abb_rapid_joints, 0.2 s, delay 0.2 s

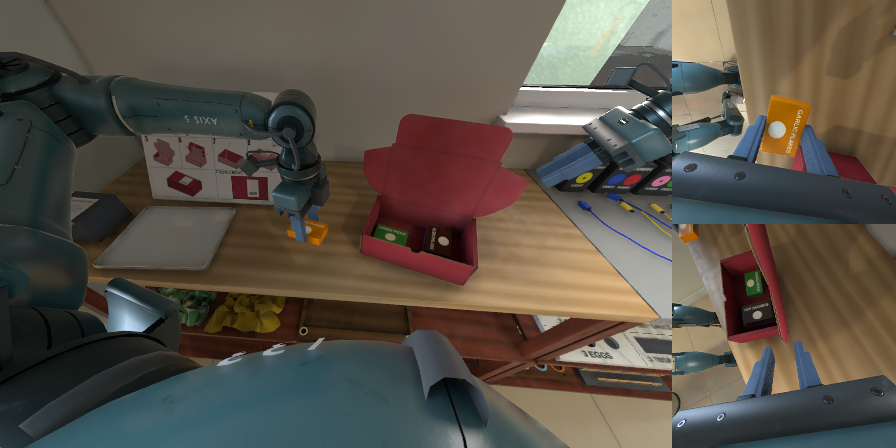R joints 97 39 -84 56 121 -91 -67, 584 -221 209, -2 55 -84, 100 -2 -4, 26. L joints 108 52 -104 122 -80 85 -22, 376 192 120, 0 0 -100, 100 0 0, 45. Torso joints 368. Base. Head 21 46. Camera 105 28 447, 65 25 -72, 35 -94 0
T_ROB_R: MoveAbsJ [96.5,38.6,-84.0,56.4,120.7,-91.0,-66.9], vmax, fine, tool0;
T_ROB_R: g_MoveTo 25.6;
T_ROB_L: MoveAbsJ [107.9,52.3,-103.6,122.3,-80.5,84.8,-22.0], vmax, fine, tool0;
T_ROB_L: g_MoveTo 44.8;
Set_torso [368.3];
Set_base [0.0,0.0,0.0];
Set_head [20.6,45.8];

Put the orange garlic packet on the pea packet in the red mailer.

T_ROB_R: MoveAbsJ [96.6,38.6,-84.0,56.4,120.7,-91.1,-66.9], vmax, fine, tool0;
T_ROB_L: MoveAbsJ [106.4,34.0,-102.3,108.6,-78.3,82.9,-19.0], vmax, fine, tool0;
T_ROB_L: g_MoveTo 41.4;
